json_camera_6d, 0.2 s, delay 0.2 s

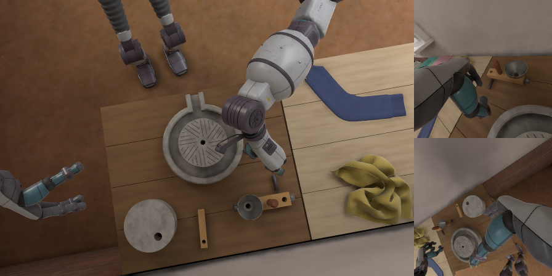R -314 120 774, 81 -24 53, -23 71 67, 119, tips 21 -14 152, 30 130 154, 6 130 154. L 168 73 995, -2 22 97, -82 -56 11, 19, tips 24 -29 133, 26 -83 134, 8 -54 92. Camera 1881, 0 -14 -99
{"right": {"position": [-0.314, 0.120, 0.774], "rotation": [0.539, 0.663, -0.519, -0.227, 0.708, 0.669], "gripper": 0.119, "thumb": [0.021, -0.014, 0.152], "index": [0.030, 0.130, 0.154], "middle": [0.006, 0.130, 0.154]}, "left": {"position": [0.168, 0.073, 0.995], "rotation": [-0.567, 0.800, -0.197, -0.823, -0.557, 0.110], "gripper": 0.019, "thumb": [0.024, -0.029, 0.133], "index": [0.026, -0.083, 0.134], "middle": [0.008, -0.054, 0.092]}}

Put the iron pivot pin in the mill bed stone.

{"right": {"position": [-0.314, 0.120, 0.774], "rotation": [0.539, 0.663, -0.519, -0.226, 0.708, 0.669], "gripper": 0.119, "thumb": [0.021, -0.014, 0.152], "index": [0.030, 0.130, 0.154], "middle": [0.006, 0.130, 0.155]}, "left": {"position": [0.196, 0.092, 1.013], "rotation": [-0.294, 0.925, -0.240, -0.956, -0.286, 0.066], "gripper": 0.015, "thumb": [0.024, -0.034, 0.133], "index": [0.026, -0.083, 0.135], "middle": [0.008, -0.055, 0.094]}}
